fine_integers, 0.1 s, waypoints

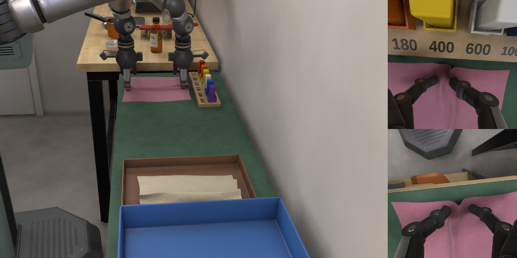R 425 82 18, 0 0 -100, 19 98 0, 28, tips 0 -11 144, 23 103 129, 0 34 146, -23 103 129. L 629 47 17, 2 1 -100, -17 -99 -1, 17, tips 0 4 142, 23 -103 129, 0 -31 146, -23 -103 129. Base. Camera 238 -1395 664, 26 83 -49, 96 -28 3
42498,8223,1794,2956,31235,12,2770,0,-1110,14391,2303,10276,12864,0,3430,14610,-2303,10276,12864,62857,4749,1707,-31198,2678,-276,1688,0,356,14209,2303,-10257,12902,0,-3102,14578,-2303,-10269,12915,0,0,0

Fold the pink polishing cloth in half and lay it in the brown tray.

42459,8345,1470,2941,31257,116,2119,0,-276,14079,2303,10281,12858,0,3548,14700,-2303,10282,12857,62788,4958,1429,-31365,2673,-125,1974,0,311,14184,2303,-10285,12877,0,-3380,14679,-2303,-10270,12918,12,-54,-1
